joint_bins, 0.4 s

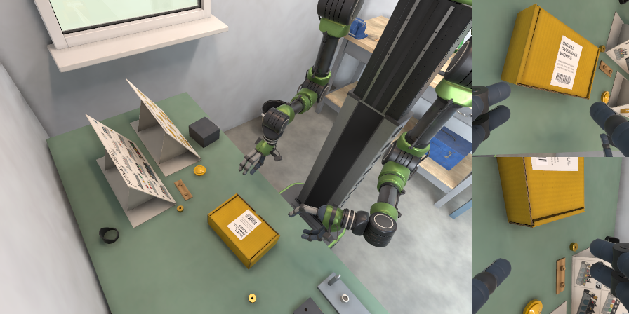R joints -14 -15 118 -1 -97 9, 467 -141 974, 72 6 -70, 69 6 72, 70, tips 0 -44 145, 12 43 147, -12 43 147. L joints 18 -8 106 79 -84 88, 499 154 1022, 40 -53 -75, 20 -75 63, 70, tips 0 44 145, 12 -43 147, -12 -43 147. Torso joints 770. Base. Camera 966 297 1829, -45 -47 -76, -78 62 8

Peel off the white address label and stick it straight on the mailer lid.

done
